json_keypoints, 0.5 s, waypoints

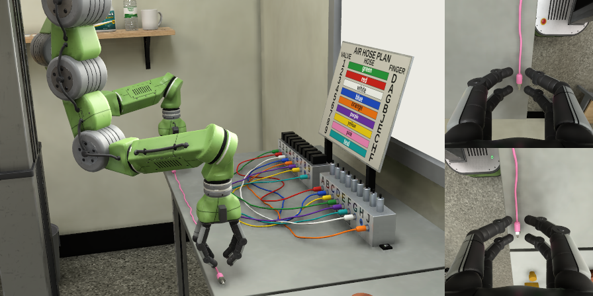R 334 -410 849, 0 0 -100, 100 -1 0, 19, tips 18 -18 147, 18 17 147, -18 18 146, -18 -18 146. L 340 327 850, 0 0 -100, -100 2 0, 19, tips 18 17 147, 18 -18 147, -18 -18 147, -18 18 147. Base. Camera 104 -1530 1429, 20 94 -28, 97 -22 -4
{"right": {"points": [334.9, -409.7, 969.2, 314.8, -409.4, 849.3, 354.1, -410.0, 849.1], "thumb": [18.1, -17.9, 146.6], "index": [18.4, 17.4, 146.8], "middle": [-18.4, 18.1, 146.2], "ring": [-18.4, -17.9, 146.3]}, "left": {"points": [340.4, 327.1, 969.7, 320.3, 327.2, 849.8, 359.4, 326.5, 849.6], "thumb": [18.4, 17.4, 146.8], "index": [18.4, -17.7, 146.9], "middle": [-18.4, -18.2, 147.1], "ring": [-18.4, 17.6, 146.8]}, "base": [0.0, 0.0, 0.000]}

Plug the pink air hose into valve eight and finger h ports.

{"right": {"points": [333.3, -408.1, 929.2, 313.8, -407.7, 809.2, 352.8, -408.3, 809.2], "thumb": [18.1, -18.2, 146.8], "index": [18.4, 17.9, 146.8], "middle": [-18.4, 18.7, 146.6], "ring": [-18.4, -18.3, 146.7]}, "left": {"points": [341.9, 325.3, 928.8, 322.3, 325.4, 808.9, 361.0, 324.7, 808.8], "thumb": [18.4, 17.7, 147.2], "middle": [-18.4, -18.3, 146.3], "ring": [-18.4, 18.2, 146.5]}, "base": [0.1, 0.0, 0.000]}
